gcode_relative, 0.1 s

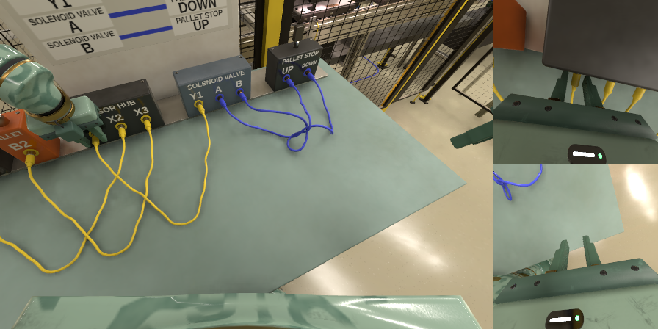R 386 -384 184, 26 8 -96, 26 -97 -1, 28. L 491 384 57, 22 11 -97, 43 -90 -1, 28. Base. Head 0 57. Camera 159 0 453, 54 0 -84, 0 -100 0

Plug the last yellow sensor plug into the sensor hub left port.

T2 G91 G1 X-4.8 Y-0.7 Z11.5 A0.0 B0.0 C0.0 S60.4
